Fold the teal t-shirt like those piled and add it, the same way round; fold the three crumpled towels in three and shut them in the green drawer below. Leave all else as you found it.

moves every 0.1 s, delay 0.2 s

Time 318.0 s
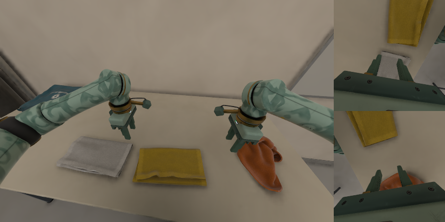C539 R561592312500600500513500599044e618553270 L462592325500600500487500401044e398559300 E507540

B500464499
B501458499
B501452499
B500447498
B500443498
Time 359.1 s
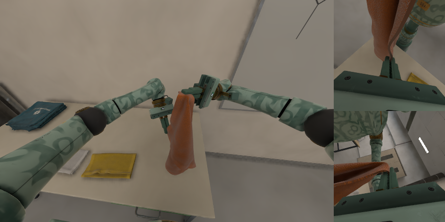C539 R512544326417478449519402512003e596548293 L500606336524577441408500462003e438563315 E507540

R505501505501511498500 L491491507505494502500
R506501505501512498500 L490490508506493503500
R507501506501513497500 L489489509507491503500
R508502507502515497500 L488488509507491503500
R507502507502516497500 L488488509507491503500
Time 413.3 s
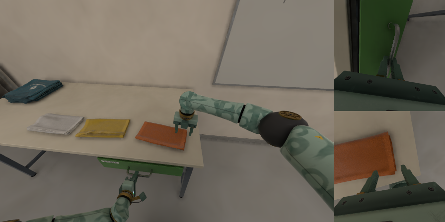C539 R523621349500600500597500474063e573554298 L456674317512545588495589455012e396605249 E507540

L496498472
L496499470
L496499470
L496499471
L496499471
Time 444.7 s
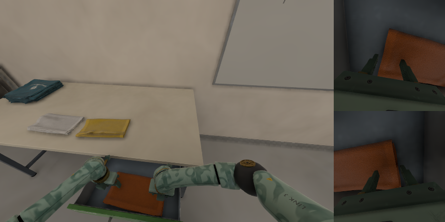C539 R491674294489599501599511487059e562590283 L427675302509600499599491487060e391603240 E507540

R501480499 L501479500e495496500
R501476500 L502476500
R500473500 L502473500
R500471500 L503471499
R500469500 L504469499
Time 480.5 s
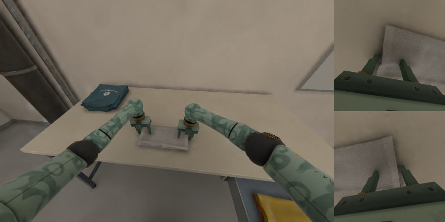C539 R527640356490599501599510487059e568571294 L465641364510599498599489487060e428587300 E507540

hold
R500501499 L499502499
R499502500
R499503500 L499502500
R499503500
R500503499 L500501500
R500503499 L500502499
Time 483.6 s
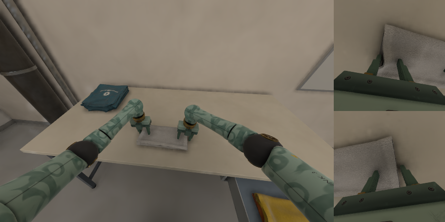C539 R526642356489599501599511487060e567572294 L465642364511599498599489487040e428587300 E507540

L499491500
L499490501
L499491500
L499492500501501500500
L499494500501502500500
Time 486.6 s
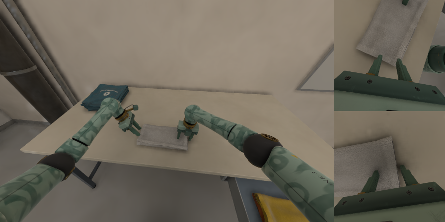C539 R527643356489599501599511487059e567572294 L459630358548588498504495400039e411591291 E507540

L498499497502507498500
L498499498502506498500
L498500498501504499500
L500500499501502500500
hold
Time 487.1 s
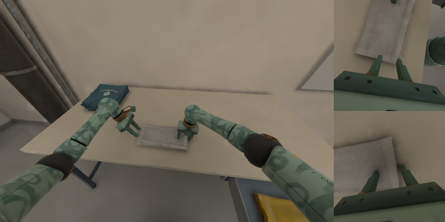C539 R527643356489599501599511487059e567572294 L458630356551586494489500401039e410591290 E507540

hold
hold
L500500498501499501492
L500500496504499502500
L501500495506499503497e496510488
L501501494508498504500e495512485
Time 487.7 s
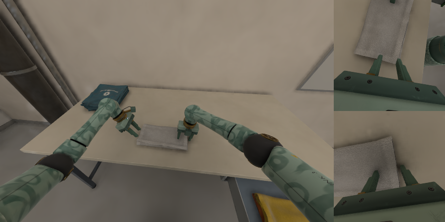C539 R527643356489599501599511487059e567572294 L458630356551586495488501401031e410591290 E507540

L501502492510497505500e493512481
L501501491512497506500
L502501490514497507500
L502501491515496508500
L501500492515496508500
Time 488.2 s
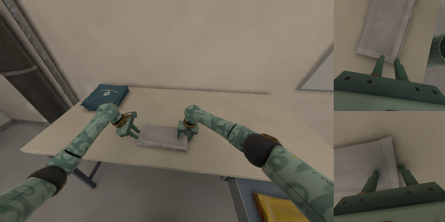C539 R527643356489599501599511487059e567572294 L458631352543589512491517402028e406597281 E507540

L501500493515496508500
L501500494515496507500
L501500495515496507500
L501500496515496508500
L501500498516496508500
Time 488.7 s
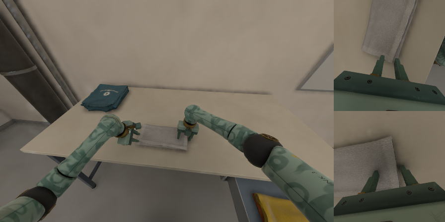C539 R527643356489599501599511487059e567572294 L459630348528587540494544410028e404603269 E507540

L500500499516496508500
L500499500515496508500
L501500501513497505500
L501501502511498503500
L501505502509499501500
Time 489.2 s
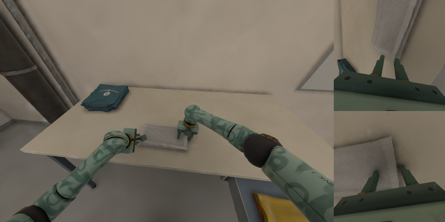C539 R527643356489599501599511487059e567572294 L459630346513574566492567426028e405608259 E507540

L502509502508499500500
L502510503508500500500
L501510502507500499500
L500509502504500499500
L500509501502500500500
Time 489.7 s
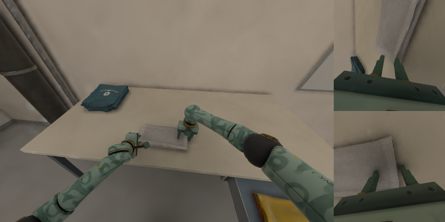C539 R527643356489599501599511487059e567572294 L460633347510563577492578437028e405610253 E507540

L501507500
L500506500
L500504500
L500502500
L500501500
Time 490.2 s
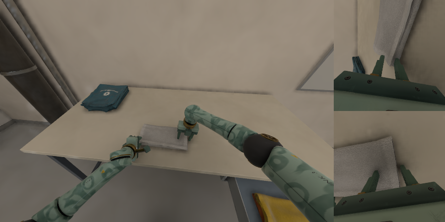C539 R526643356489599501599511487059e567572294 L460637348510558581493581442028e405610251 E507540

hold
hold
L500500503
L501500505
L501500506
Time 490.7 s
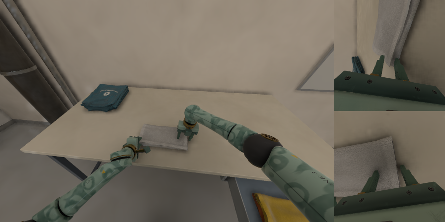C539 R527643356489599501599511487059e567572294 L460638348510558580493581442028e405610251 E507540

L501500507
L501499507
L501499507
L501499506
L501499505
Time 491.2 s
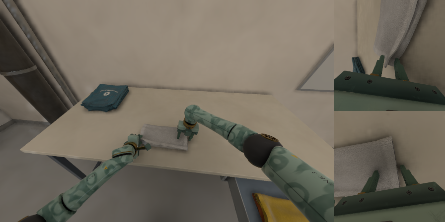C539 R527643356489599501599511487059e567572294 L461638351510558581493581442028e406610254 E507540

hold
hold
hold
hold
L500498501500500500492
L500497502
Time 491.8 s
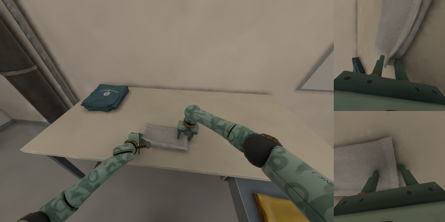C539 R527643356489599501599511487059e567572294 L461638353510558580493581442028e407610256 E507540

L500496502
L500496502
hold
hold
hold
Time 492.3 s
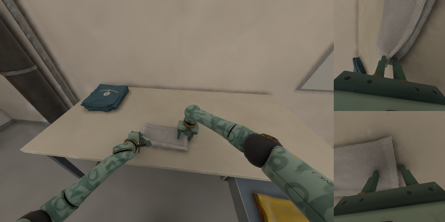C539 R527643356489599501599511487059e567572294 L461636354510558580493581442020e407610257 E507540

L500500500500500500492
hold
L500500500500500500493
hold
L500500500500500500497
hold
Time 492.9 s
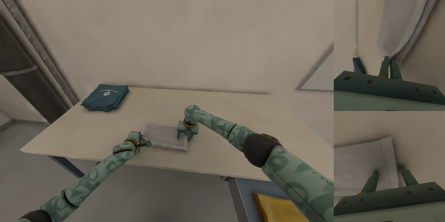C539 R527643356489599501599511487059e567572294 L461636354510558580493581442007e407610257 E507540

hold
hold
L500499500500500500497
hold
hold
hold
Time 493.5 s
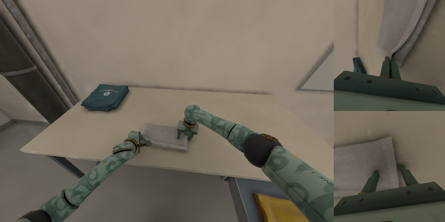C539 R527643356489599501599511487059e567572294 L461636354510558580493581442003e407610257 E507540

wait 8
L501496501
L502491501498501500500
L504486502496501500500
L505482504495500501500
L506481505495500501500
L506482506494500501500
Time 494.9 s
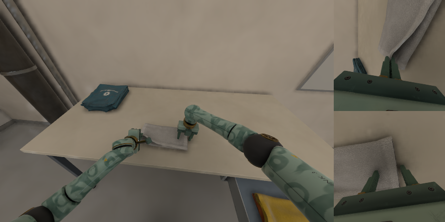C539 R527643356489599501599511487059e567572294 L462632355511561578492579439003e408609259 E507540

L506484507492500501500
L506485507491500501500
L507486508491500501500
L506487509491500501500
L507488510491500501500e522495521
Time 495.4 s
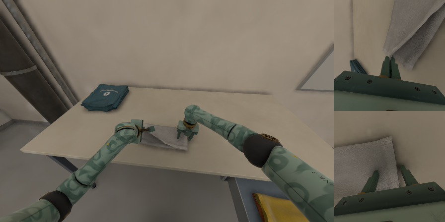C539 R527643356489599501599511487059e567572294 L465623358510570571491571430003e414608269 E507540

L507489510491500501500e524494521
L508490511491500501500
L507492511492500501500
L505494509494500501500
L504497505496500501500
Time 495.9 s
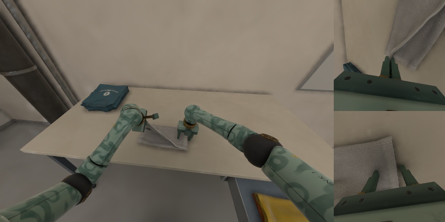C539 R526643356489599501599511487059e567572294 L469617363508581558489558419003e426605280 E507540

L502499502
L501499501499500500500
hold
hold
hold
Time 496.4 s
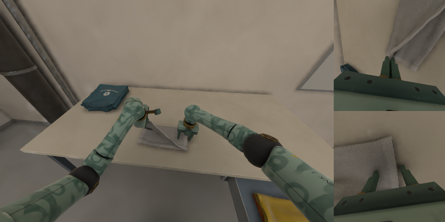C539 R527643356489599501599511487059e567572294 L471616366507585552489553416003e430602285 E507540

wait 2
L498502498501500500500
L496503496503500500500
L495505493505500499500
L493507491507500499500
L493510490508500499500
L493511490508500499500
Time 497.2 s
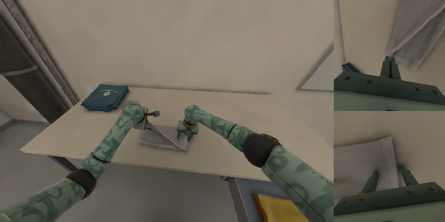C539 R526643356489599501599511487059e567572294 L470617364507583556489556418003e427604282 E507540

L492511490509500499500
L492512490509500499500
L493513490509500499500
L494514490508500499500
L494514490508500499500
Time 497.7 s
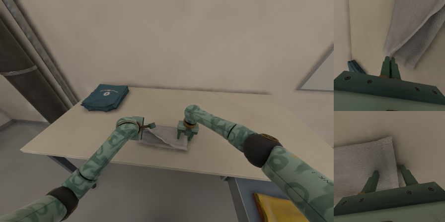C539 R527643356489599501599511487059e567572294 L465623359509573568490569428003e417608270 E507540

L493515490507500499500
L493516491507500499500
L494516492506500499500
L496513494505500499500
L497509496504500500500
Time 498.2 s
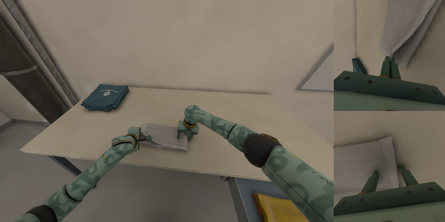C539 R527643356489599501599511487059e567572294 L462631354510562578492578438003e408610259 E507540

L498505498
hold
hold
hold
L500499500500500500515
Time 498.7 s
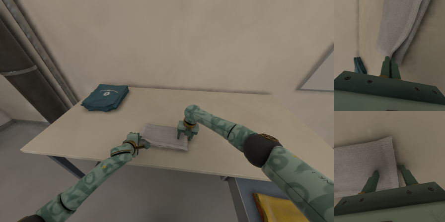C539 R527643356489599501599511487059e567572294 L460635352511558581492581443003e406610254 E507540

L500498500
L500497500
L500497500
hold
L500499500
hold
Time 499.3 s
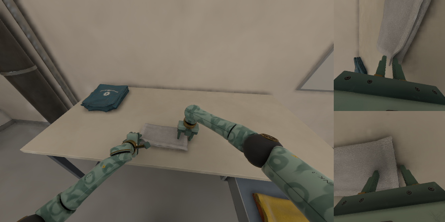C539 R527643356489599501599511487059e567572294 L460635351511558581492581442018e406610254 E507540

hold
L499499494
L498498488
L497497484
L496496483500499499500
L496496488498498498500
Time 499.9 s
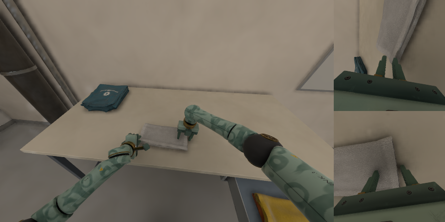C539 R527643356489599501599511487059e567572294 L460634348511558581492581443018e405610252 E507540

L497497494496497497500
L497497498494496494500
L496497500492495492500
L496496501491494492500
L495496502490493491500
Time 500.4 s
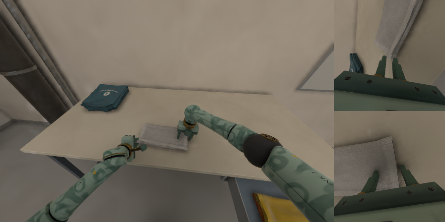C539 R526643356489599501599511487059e567572294 L458632343511563577501578437018e404610248 E507540

L494496503489492490500
L494496503490492490500
L497497502494495494500
hold
L500500500499500500500
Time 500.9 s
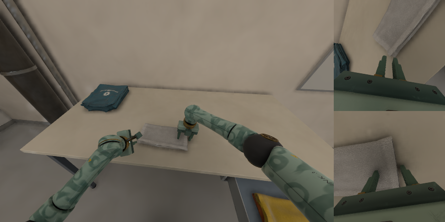C539 R527643356489599501599511487059e567572294 L455630345513574566522563426018e407611252 E507540

hold
hold
L497498501496497496526
L495496503491493491500
L494496504489492489500
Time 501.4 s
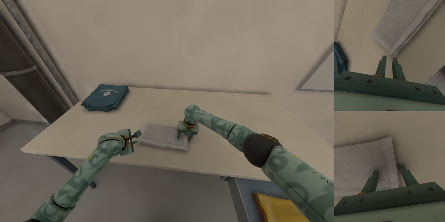C539 R527643356489599501599511487059e567572294 L455630345513575565524561425020e408611253 E507540

L494496505488492489500
L494496505488492489500
L495497504489492489500
L496498504489492490500
L496498505489492490500
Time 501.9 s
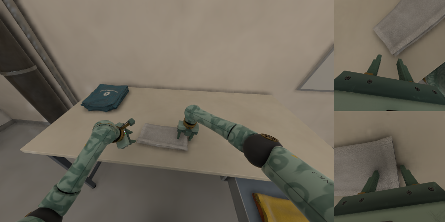C539 R527643356489599501599511487059e567572294 L452628347521584551546537419044e411611259 E507540

L497498505489492489500
L497499505489492489500
L498499505489492489500e504496513
L498500504488492489500e504496512
L498500504488492490500
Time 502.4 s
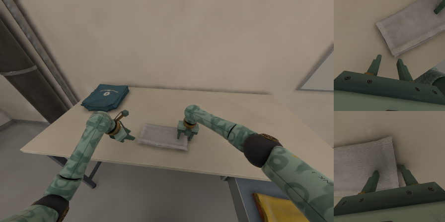C539 R527643356489599501599511487059e567572294 L450627350531588536563510423044e412608266 E507540

L498500504489492490500
L499500505489492489500
L499499505489492489500
L499500505489492490500
L499500505489492490500
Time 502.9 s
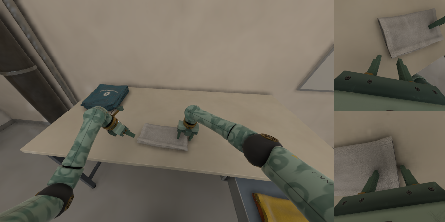C539 R527643356489599501599511487059e567572294 L449627352545586523573480435044e413606273 E507540

L499501506489492489500
L499501506489492489500
L500501506489492489500e504496509
L500501507489492490500
L501501507489492490500
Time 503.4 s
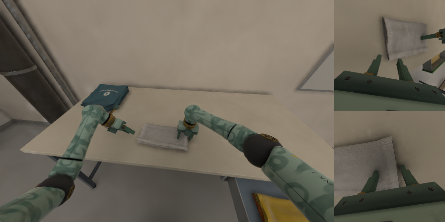C539 R527643356489599501599511487059e567572294 L449628355557581514575455451044e412602278 E507540

L500501508489491489500
L500501508489491489500
L501502508489492490500
L501502508490493490500
L501503508490493490500
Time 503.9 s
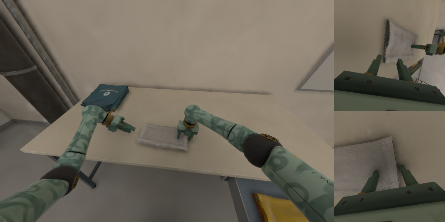C539 R527643356489599501599511487059e567572294 L449628359571570508569432475044e414599283 E507540

L501503508491493491500
L501502508492493492500
L501503507493494494500
L503503506494496495500
L506506505497498497500
